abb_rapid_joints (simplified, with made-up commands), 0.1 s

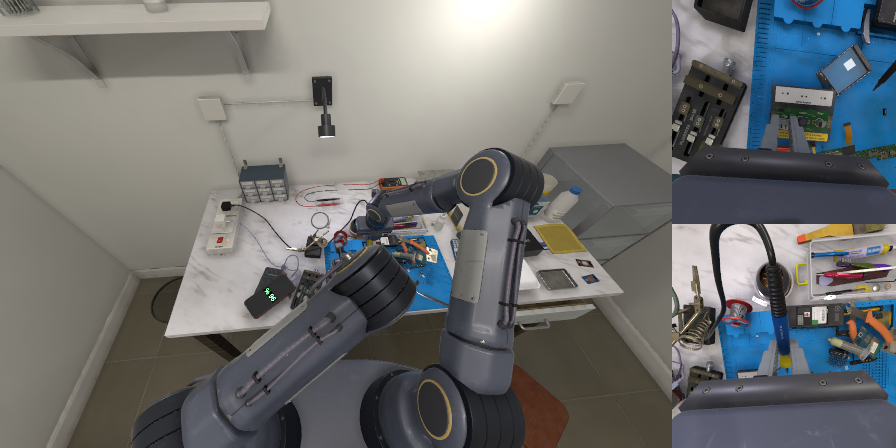R joints 4 51 7 93 -54 30 45, 572 -181 121, 28 1 -96, -2 -100 -1, 16. L joints -65 84 -39 96 60 16 -4, 444 -74 32, 30 -1 -95, 1 -100 1, 14. Torso joints 568. Base. Head -6 50. Camera 50 -10 827, 64 -7 -77, -10 -99 0
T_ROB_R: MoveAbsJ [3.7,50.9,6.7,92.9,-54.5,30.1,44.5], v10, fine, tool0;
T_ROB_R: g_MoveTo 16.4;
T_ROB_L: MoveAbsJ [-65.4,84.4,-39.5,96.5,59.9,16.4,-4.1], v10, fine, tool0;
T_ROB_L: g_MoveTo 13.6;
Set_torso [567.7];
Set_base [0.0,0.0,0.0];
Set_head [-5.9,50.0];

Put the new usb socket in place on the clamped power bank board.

T_ROB_R: MoveAbsJ [3.7,50.8,6.7,93.0,-54.5,30.0,44.6], v10, fine, tool0;
T_ROB_R: g_MoveTo 0.0;
T_ROB_L: MoveAbsJ [-65.3,84.5,-39.5,96.4,59.9,16.4,-4.0], v10, fine, tool0;
T_ROB_L: g_MoveTo 23.6;
Set_base [-0.2,0.0,0.0];
Set_head [-6.1,49.9];
